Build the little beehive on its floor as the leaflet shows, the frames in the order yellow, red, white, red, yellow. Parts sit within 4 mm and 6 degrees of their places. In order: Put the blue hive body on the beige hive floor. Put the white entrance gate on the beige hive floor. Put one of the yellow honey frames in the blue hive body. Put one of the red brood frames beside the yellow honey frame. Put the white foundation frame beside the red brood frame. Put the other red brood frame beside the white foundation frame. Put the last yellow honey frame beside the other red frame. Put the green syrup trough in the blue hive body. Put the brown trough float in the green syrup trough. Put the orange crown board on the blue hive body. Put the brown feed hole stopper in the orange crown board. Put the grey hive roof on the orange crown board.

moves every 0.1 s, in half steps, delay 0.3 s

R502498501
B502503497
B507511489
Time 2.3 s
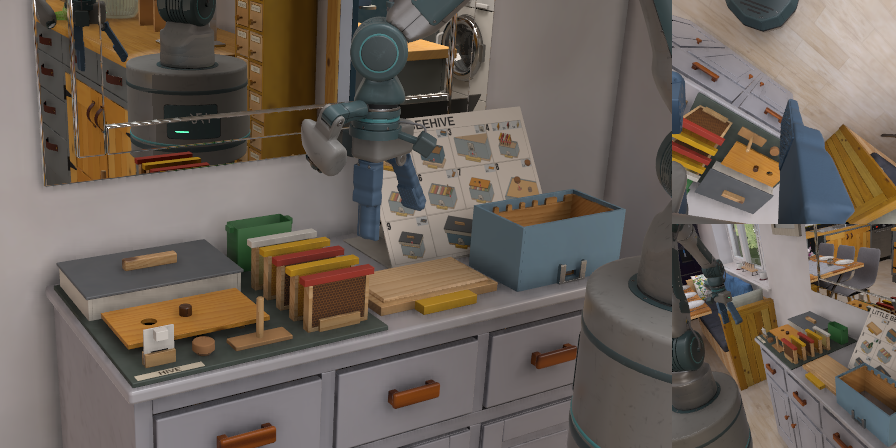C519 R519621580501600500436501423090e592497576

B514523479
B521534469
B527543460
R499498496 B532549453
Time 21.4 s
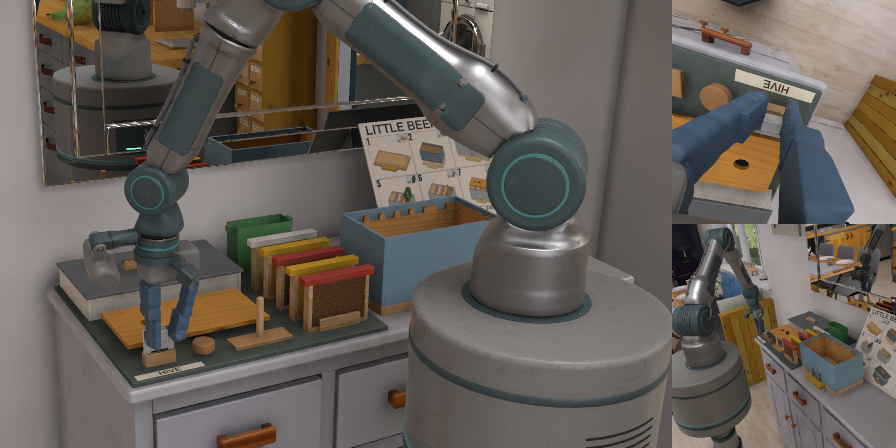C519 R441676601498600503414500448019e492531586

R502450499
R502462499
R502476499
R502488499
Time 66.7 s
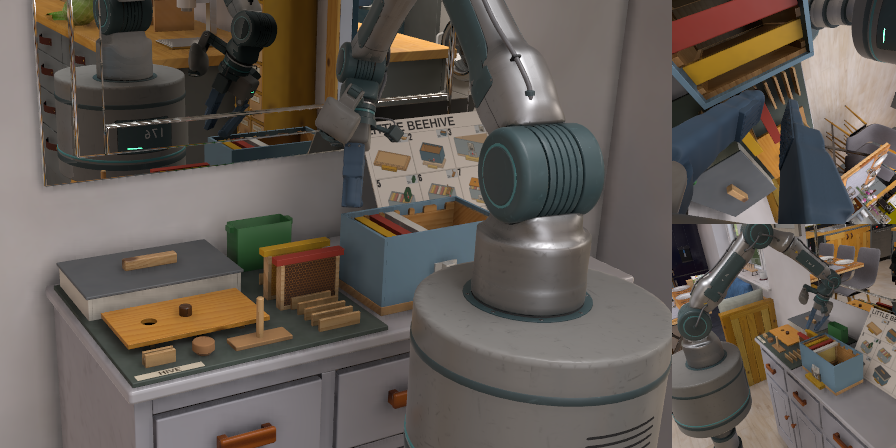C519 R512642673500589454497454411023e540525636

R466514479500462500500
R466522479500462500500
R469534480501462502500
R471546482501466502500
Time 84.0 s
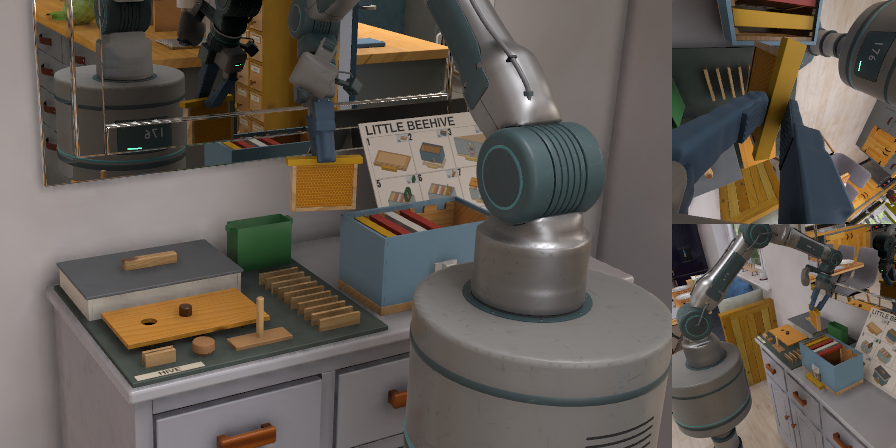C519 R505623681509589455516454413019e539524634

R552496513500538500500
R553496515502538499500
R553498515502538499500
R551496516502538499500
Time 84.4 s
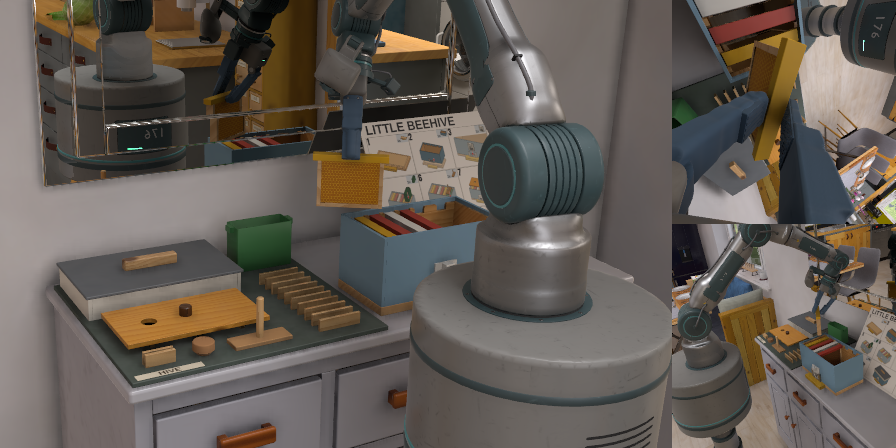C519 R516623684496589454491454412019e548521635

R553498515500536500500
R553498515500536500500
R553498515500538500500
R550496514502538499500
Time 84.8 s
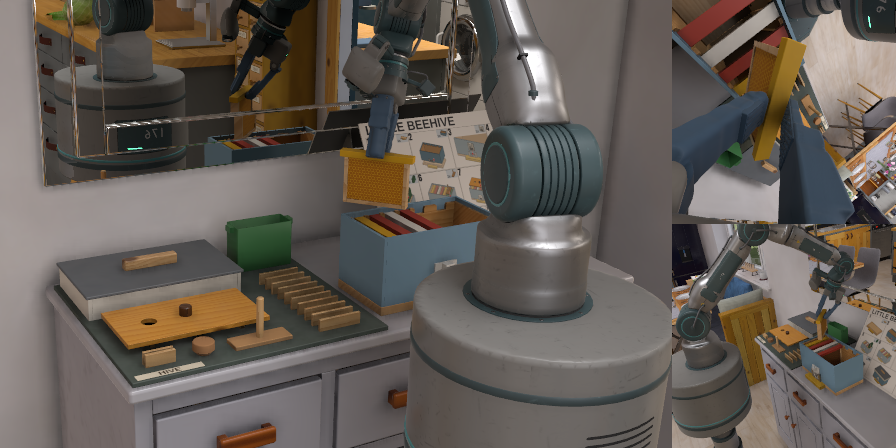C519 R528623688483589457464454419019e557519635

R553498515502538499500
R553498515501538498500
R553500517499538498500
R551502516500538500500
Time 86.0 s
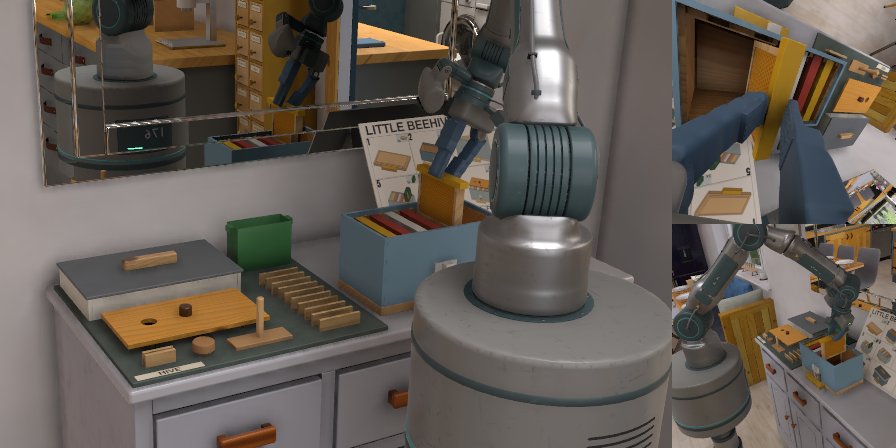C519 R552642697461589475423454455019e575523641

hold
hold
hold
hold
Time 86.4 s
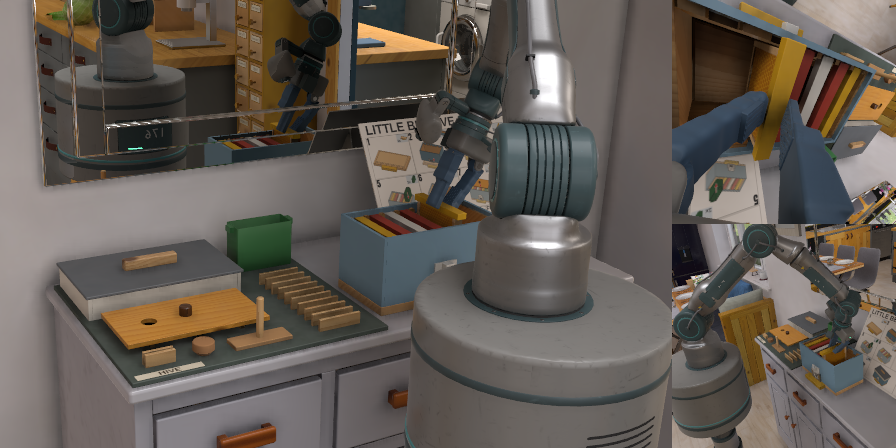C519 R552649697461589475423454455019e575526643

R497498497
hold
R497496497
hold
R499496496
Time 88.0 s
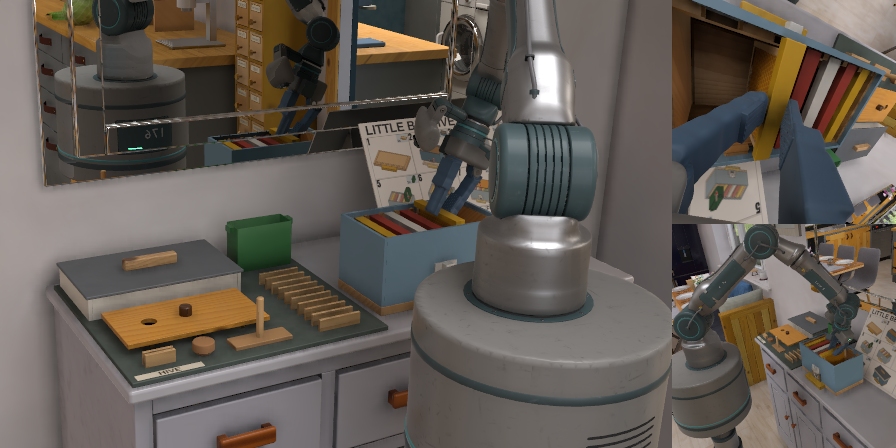C519 R552653697462589476422455456019e575528645

R499500496
hold
hold
R499498498500500500510
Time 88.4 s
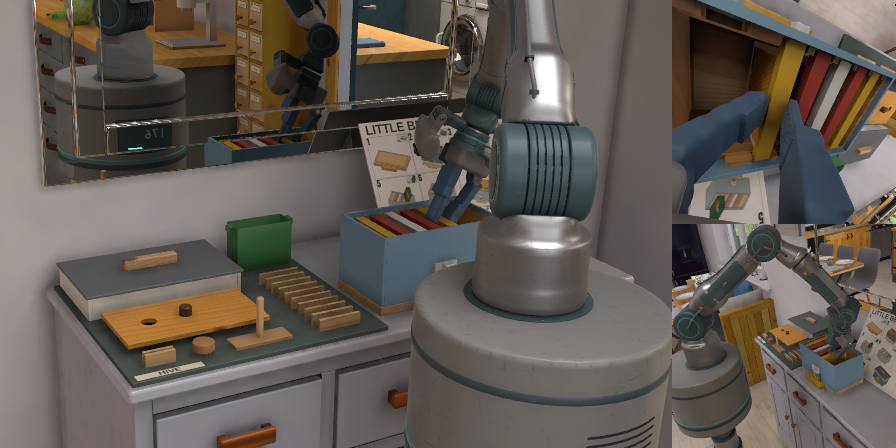C519 R552655697462589476422455456019e575529646

R499498498500500500508
hold
hold
R499496496
R499484496
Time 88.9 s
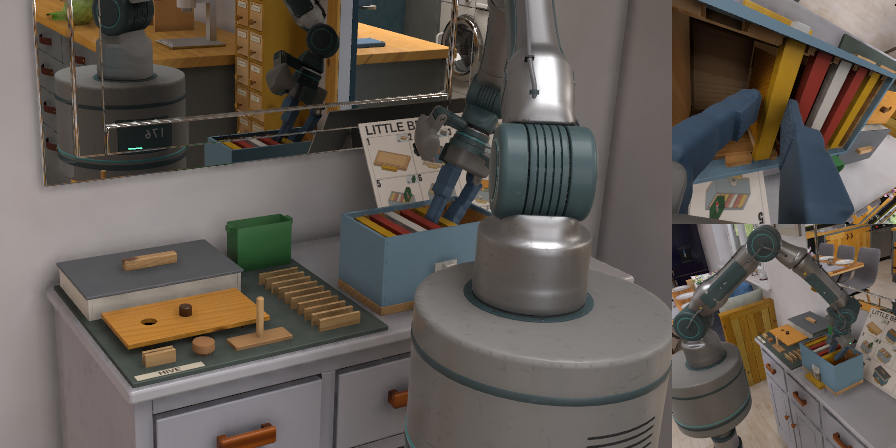C519 R552655697462589476422455456027e575529646

R499468498
R496444499500498500500
R489432499502494499500
R469446501503482497500
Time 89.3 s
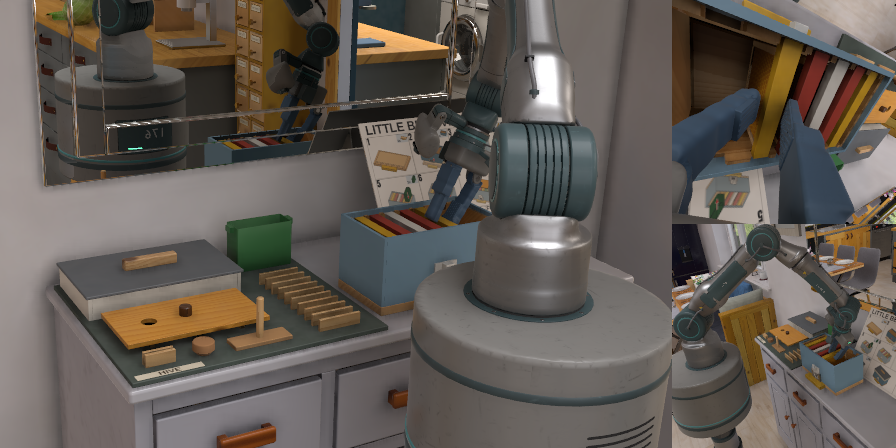C519 R552653697462589476422455456027e575528645

R450472501504470493500
R438492502506464492500
R436496503506464492500
R438496502508464493500
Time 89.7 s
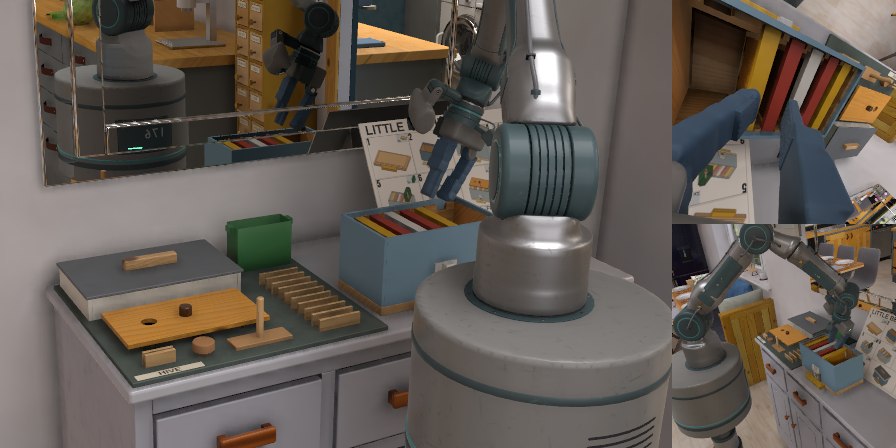C519 R547643697467591474427458446027e570524641

R439496504508464493500
R439496504508464493500
R439496504509464495500
R439498504509464495500
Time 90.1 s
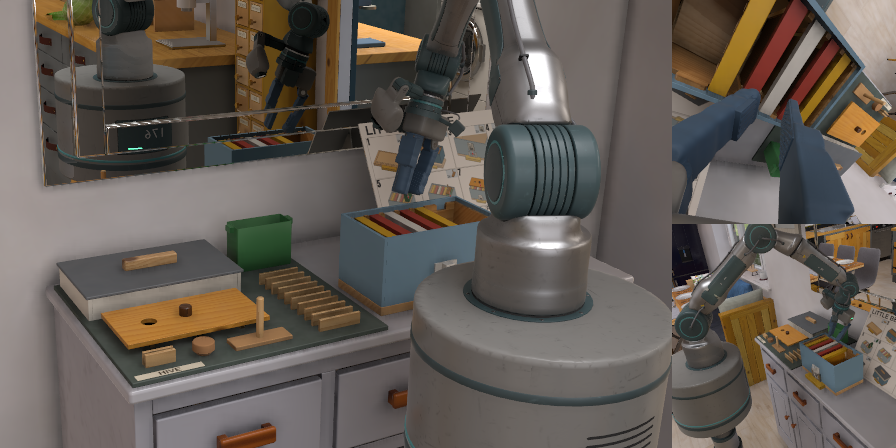C519 R532642699481594472444466424027e559525642

R439498504509464495500
R437498505510464497500
R437498505512464498487
R439498506512464498500
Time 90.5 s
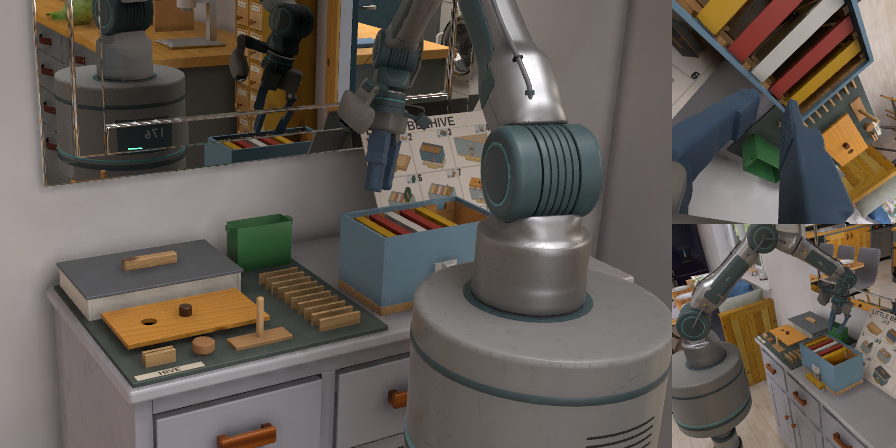C519 R521643700491596473462472412027e550528641

R439498506510466499500
R437500507510466499500
R437502507510464499500
R437504507511464501500
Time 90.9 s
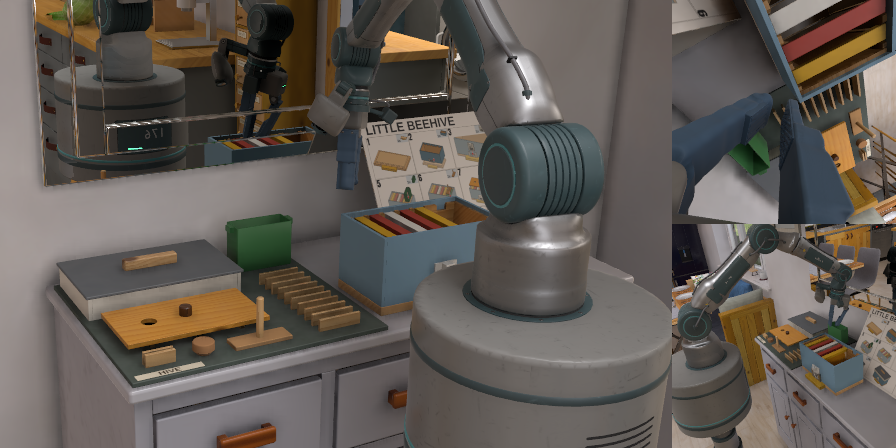C519 R508643702498598479486479403014e541530640

R439506506511464501500
R437508507511464503500
R437514507511464503500
R437520507512464505500
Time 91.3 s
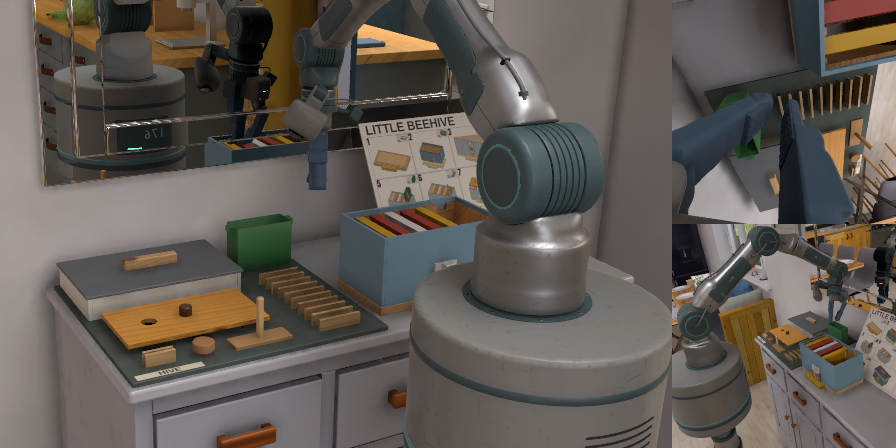C519 R495644704503599487512486402014e533533639

R439526506510464505500
R442542507510466505500
R447554506507470504500
R465552502505482503500
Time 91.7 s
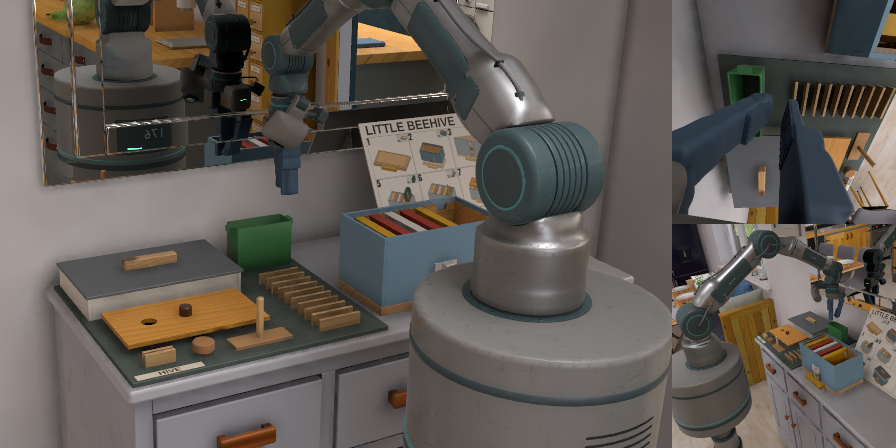C519 R482648706503600495538494408014e525538639

R485540500503492503500
R499520498
hold
hold
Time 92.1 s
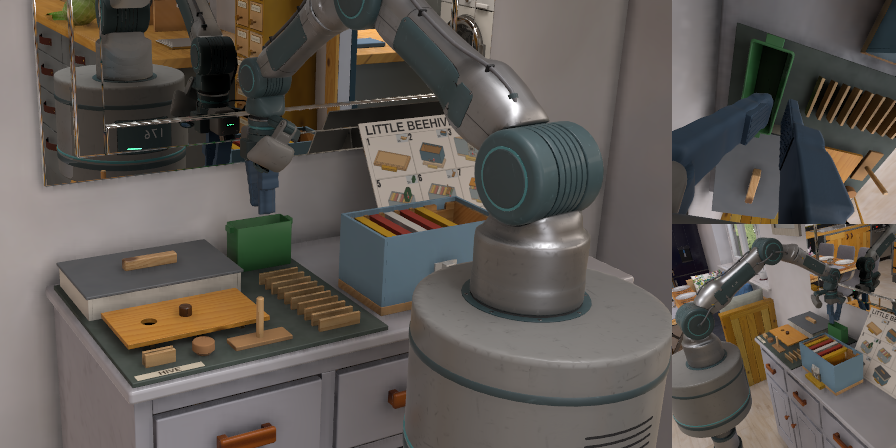C519 R474659707502600498551498414014e520546640

R502498499
hold
R502506499
R504518499502500499500
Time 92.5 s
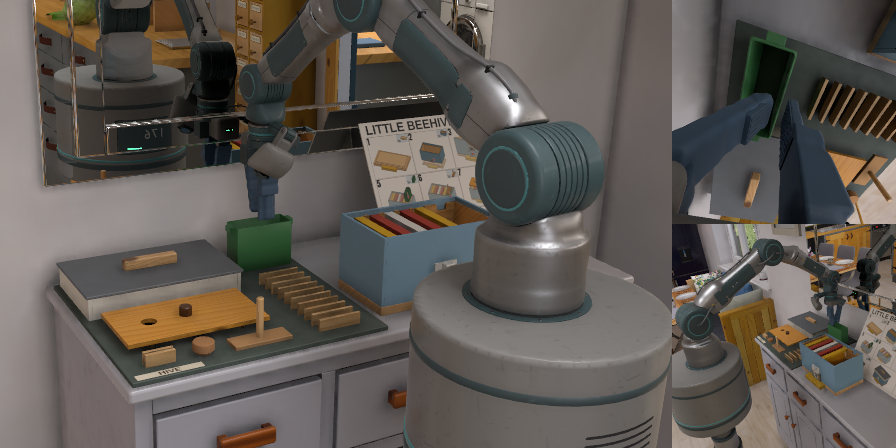C519 R474660707501600499551498414014e520546641

R504532499
R504542499
R502536499
R501524502
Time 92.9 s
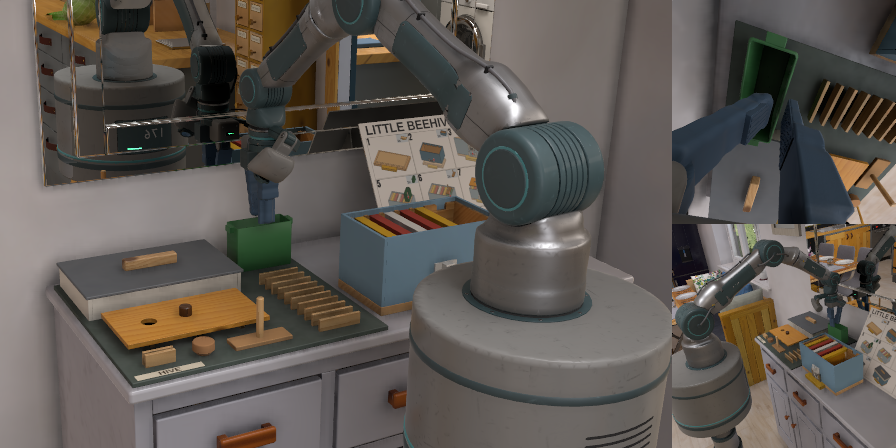C519 R474664707501600499551499414014e519548641

R501510502
hold
hold
R501496498500500500486
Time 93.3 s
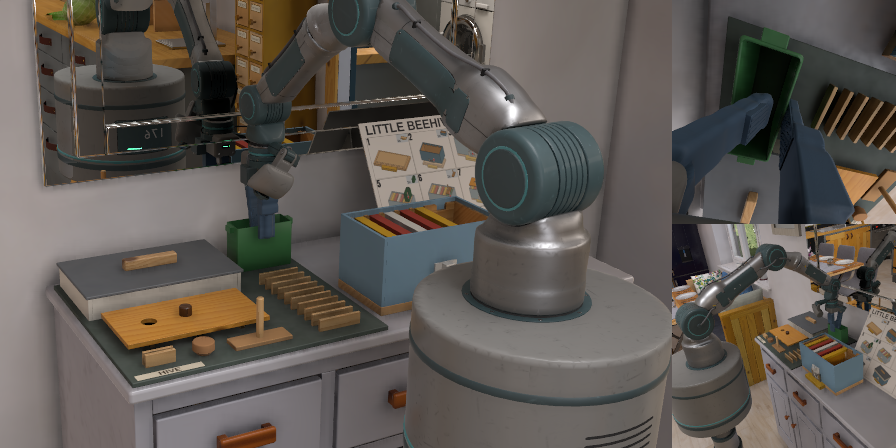C519 R474670708502600499551499414014e518552643

hold
hold
hold
R502494499
R502482499
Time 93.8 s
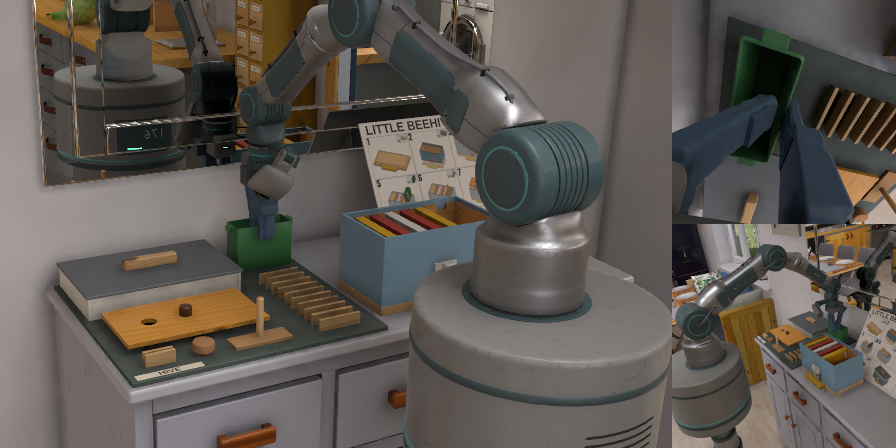C519 R474670708502600499551499414002e518552643

R502466499
R499444498
R499432498
R501438498
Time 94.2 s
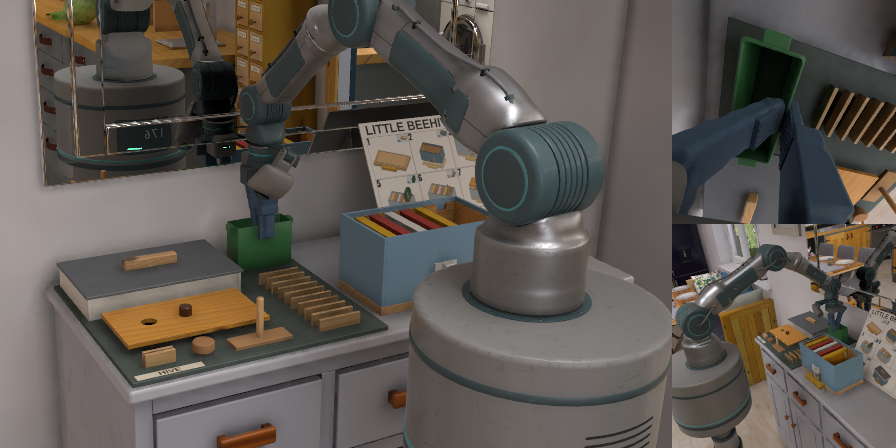C519 R474668708502600499551499414002e519551642

R502458499
R502478499
hold
hold
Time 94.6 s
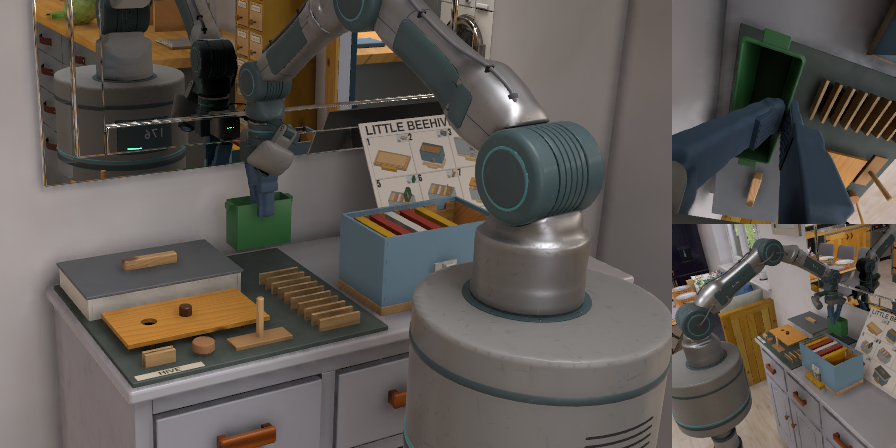C519 R474656708501600499551499414002e520544640

hold
hold
hold
R504496499
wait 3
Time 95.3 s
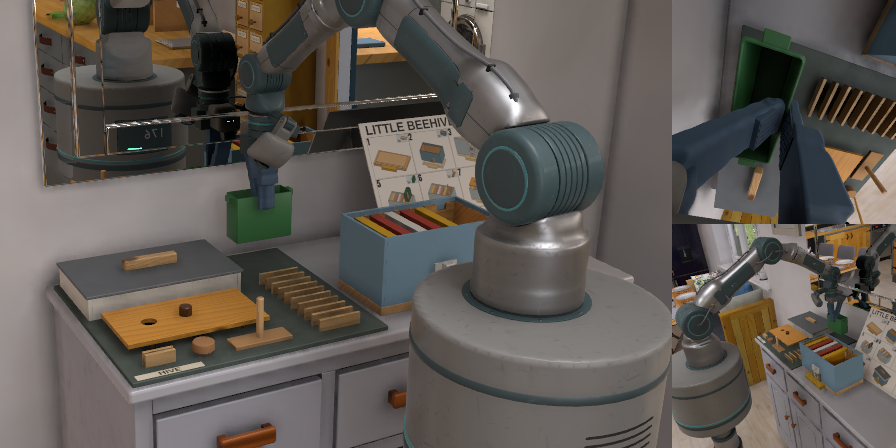C519 R474655708502600499551499414002e521544640

R506476498
R510450497501504502500
R524422497501512502500
R541410496500520500500
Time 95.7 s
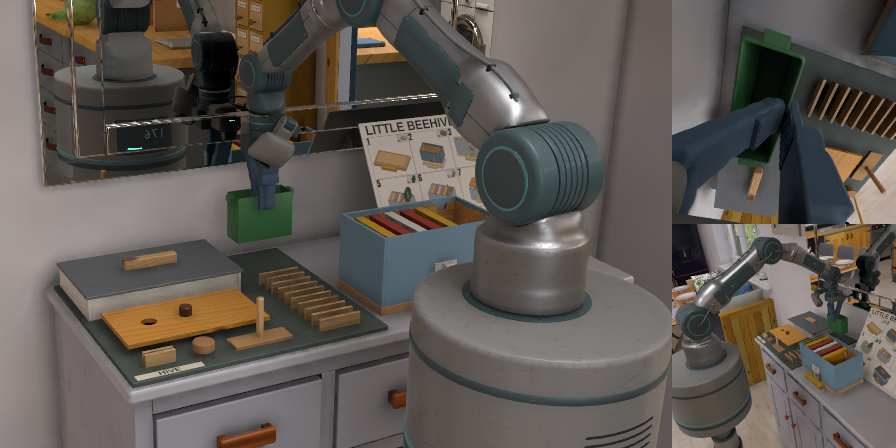C519 R474655708502600499551498414002e521543640

R560416496500530500500
R571434493499536498500
R577454493499538498500
R575466492499538498500
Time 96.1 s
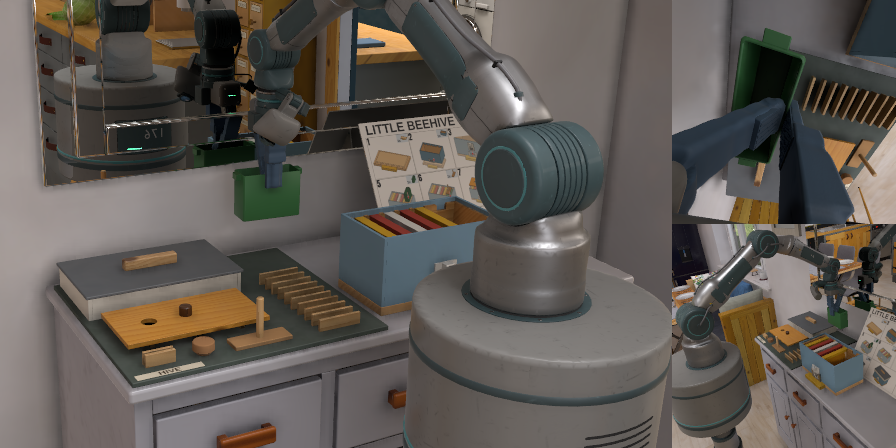C519 R482638708501600500539500408002e528532635

R575474492500538500500
R575480494500538500500
R575484494500540500500
R575488494499540498500
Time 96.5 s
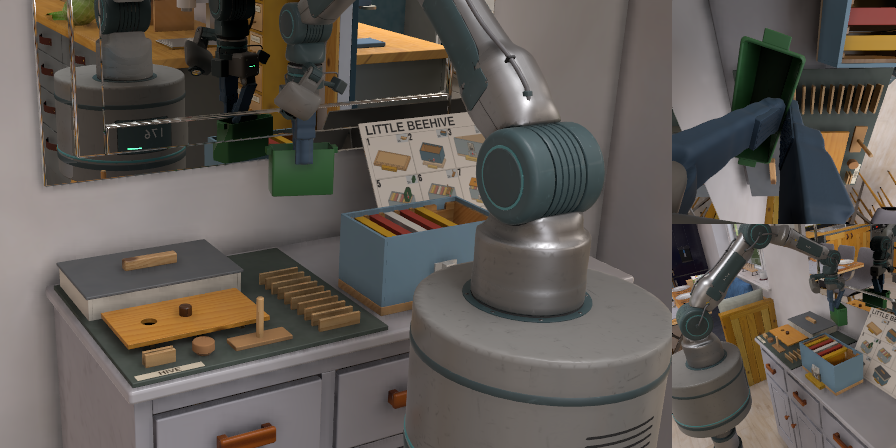C519 R495631706501600499515499401002e537523632

R575492492499538498500
R575496492500538500500
R575496492500538500500
R575496494500538500500
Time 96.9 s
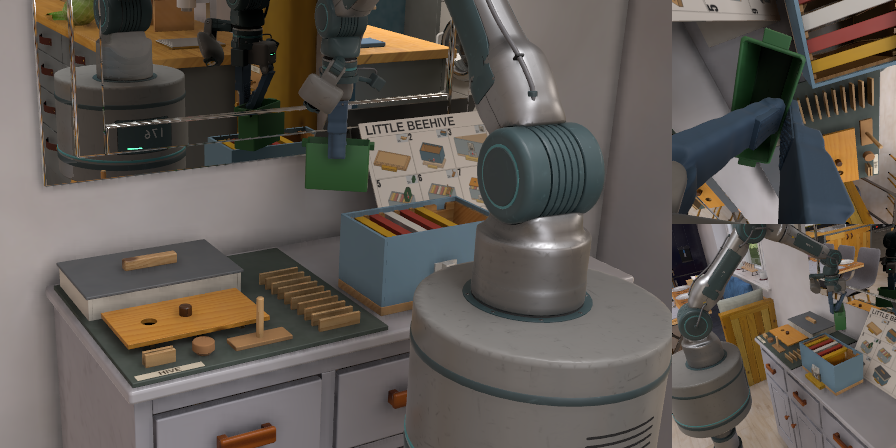C519 R511629705501600499487499401002e545517629

R575496492499538498500
R575498492499538498500
R573498492502538499500
R575500492502538499500
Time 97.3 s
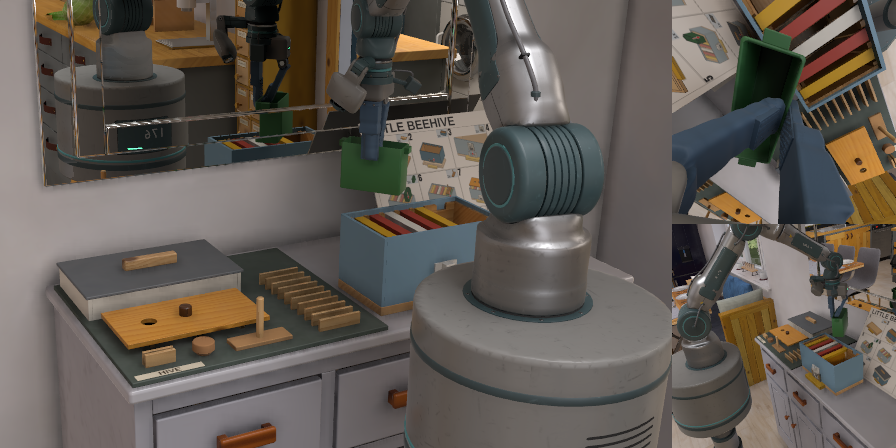C519 R526628704500600499460499408002e552514628

R575500492499538498500
R574502494499538498500
R573504492500538500500
R572510491502538499500
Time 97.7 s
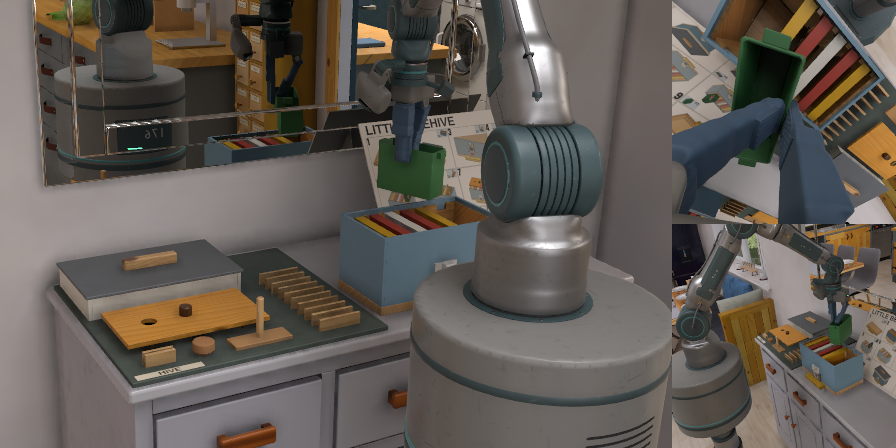C519 R544629703500600499434499425002e559511627

R560532492501532498500
R544558495499522498500
R522582497499512498500
R508590498
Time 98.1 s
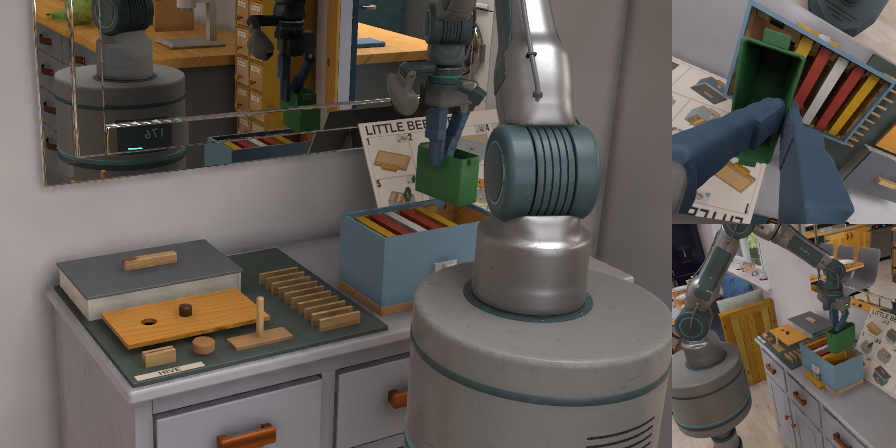C519 R557631702500600499418499443002e566511627

R499574496
R499548496
R499522496
hold
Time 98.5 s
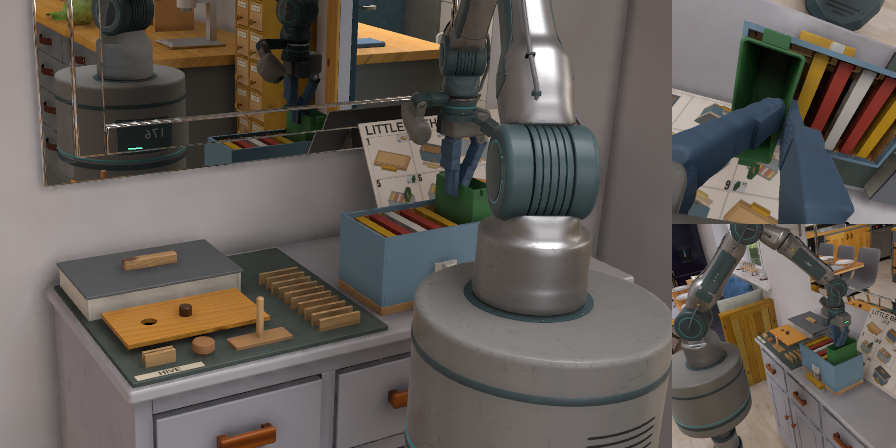C519 R562649702501600498413500450002e566518636

hold
hold
hold
hold
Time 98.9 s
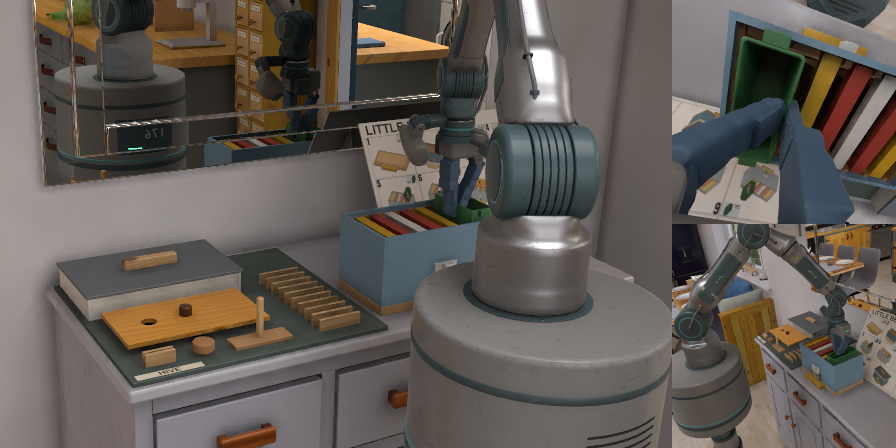C519 R561653702501600498414500450002e566520637

R497496497
hold
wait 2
R499500498501500502500
R499504498
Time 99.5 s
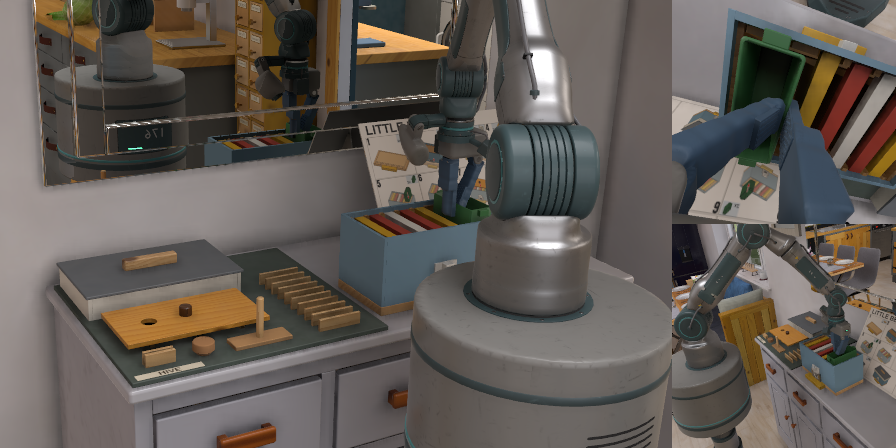C519 R561653702501600498414500450002e566520637

R501510498
R501514498
R499518498
R499518496500500500500
R499518496
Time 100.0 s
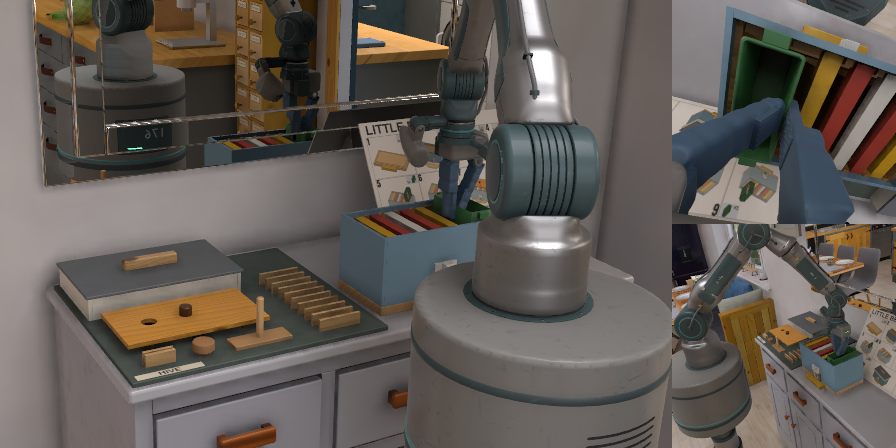C519 R561655702500600498414499450002e566521639

R499514496
R499508498
hold
hold
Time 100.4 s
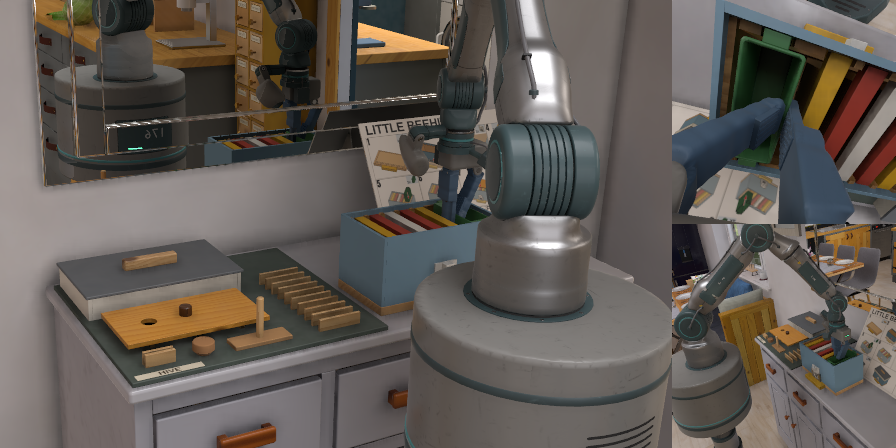C519 R561660702500600498414499450002e566523641

hold
R499498496500500500510
R499498496500500500508
hold
hold
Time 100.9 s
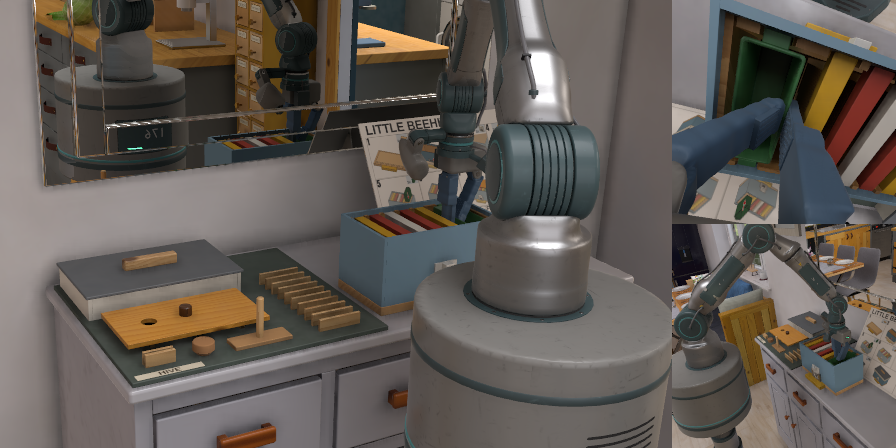C519 R561660702500600498414499450002e566524641

R499486498
R499462498
R490442488
R473436473
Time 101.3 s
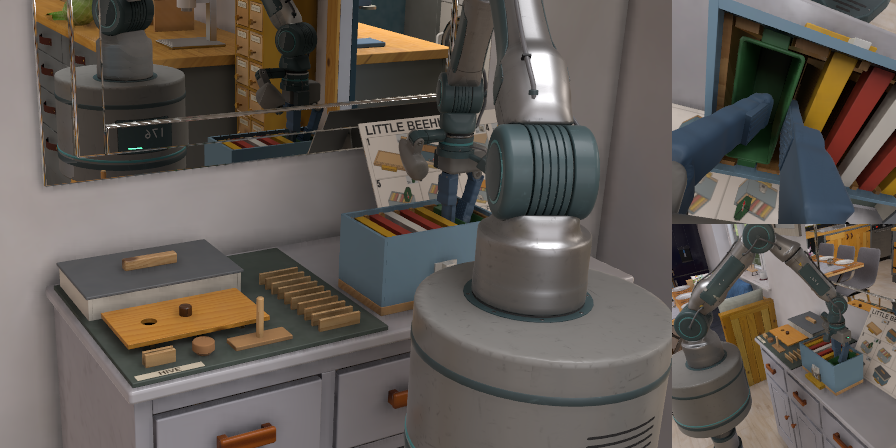C519 R561660702500600498414499450014e566524641

R448450453
R426472437
R415492426500500500508
R411498420
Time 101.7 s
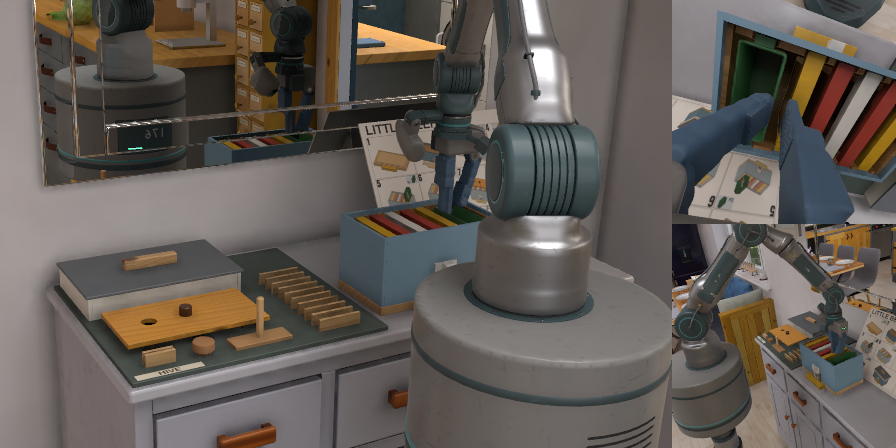C519 R554648696500600498414499450014e564516633

R411498420
R411498420
R411498420
R411498420
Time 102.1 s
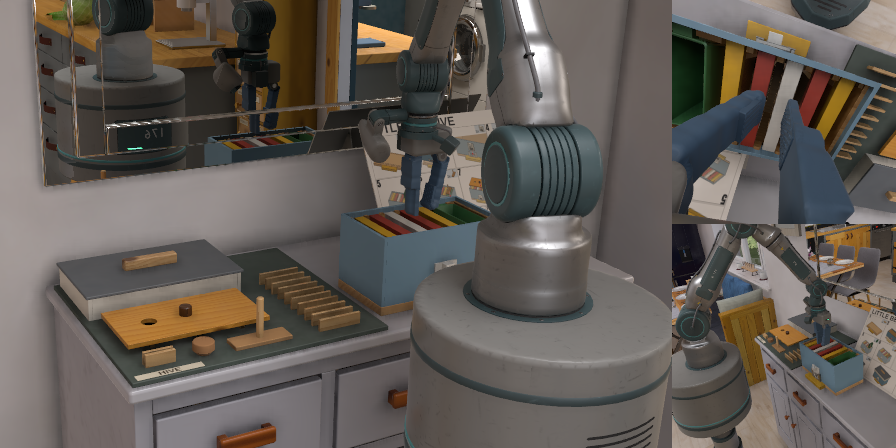C519 R538648682501600499414500450022e555510624

R411498420
R412498422
R412500422
R413502422
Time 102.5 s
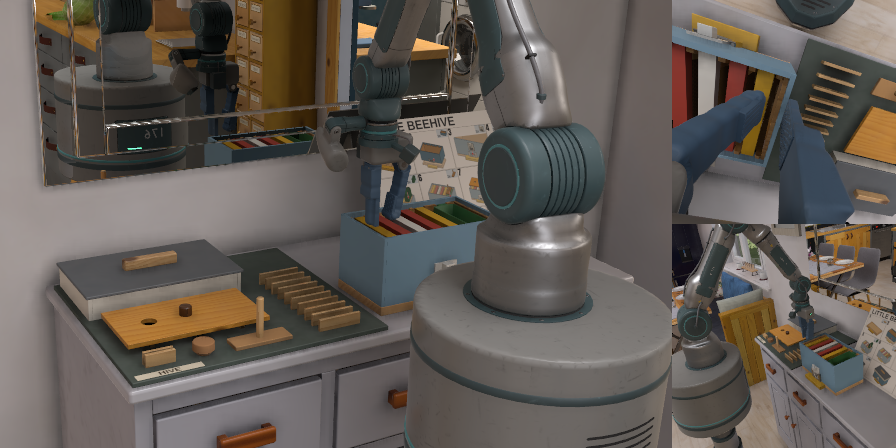C519 R520648666501600499414501450022e545507616

R413504422
R413508422
R413514422
R412520424499498502500
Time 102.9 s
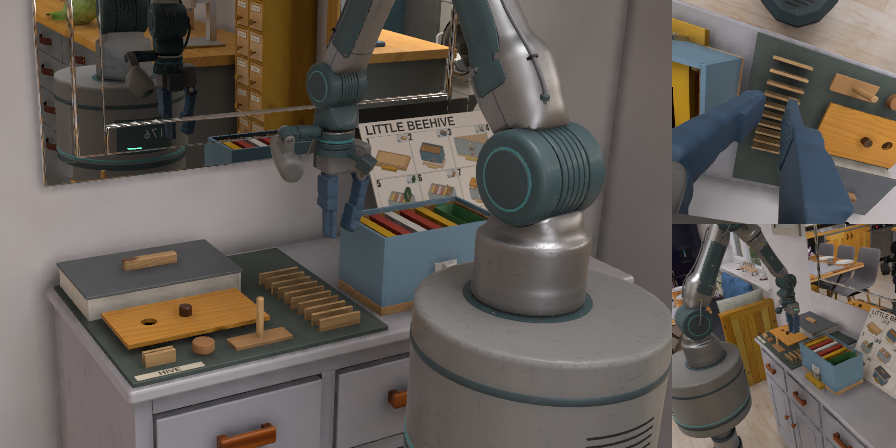C519 R502649650501600499414501450022e536507608

R418530429
R425542433
R443548449
R466546471
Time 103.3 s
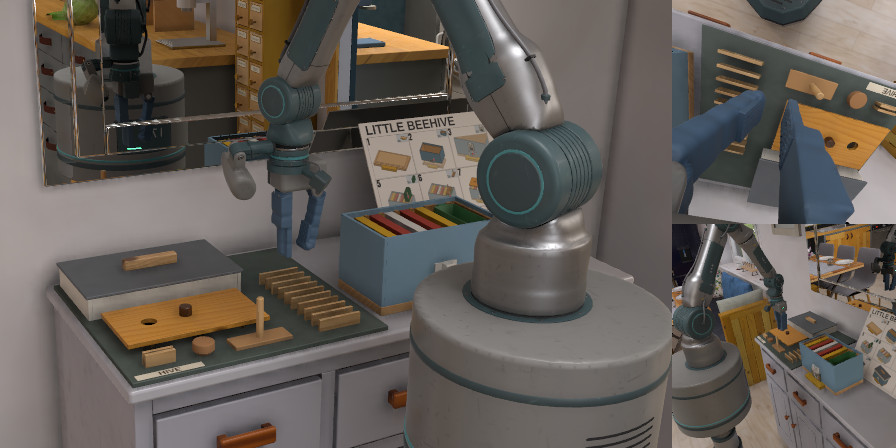C519 R482654633502600499414501449022e524509603

R488532489
R499514498
hold
R502498499500500500500
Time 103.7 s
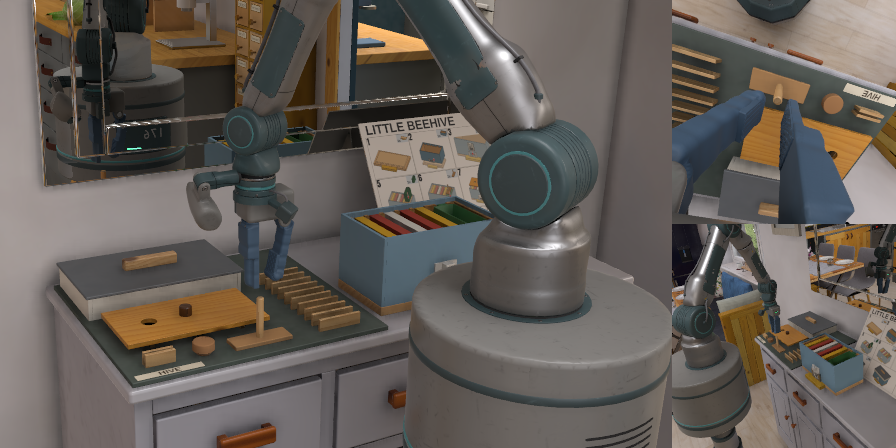C519 R475662628501600499414501449022e515516602

hold
hold
hold
hold
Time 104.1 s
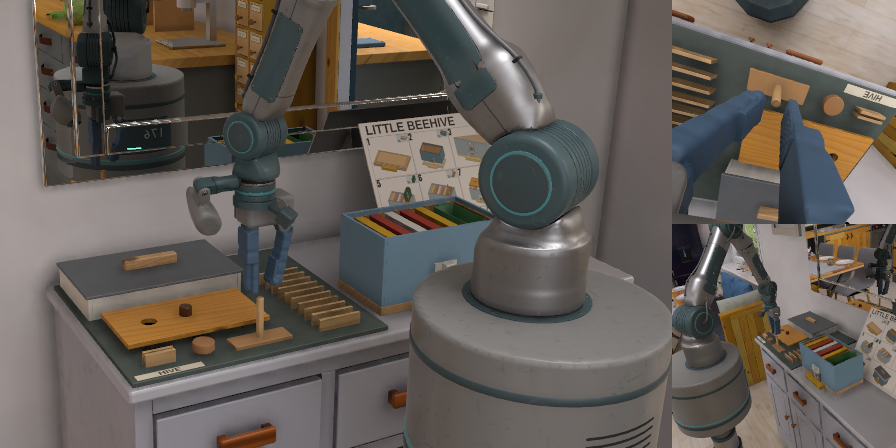C519 R475663628501600499414501449022e514516603

hold
R504498501
R506498500
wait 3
R502510501
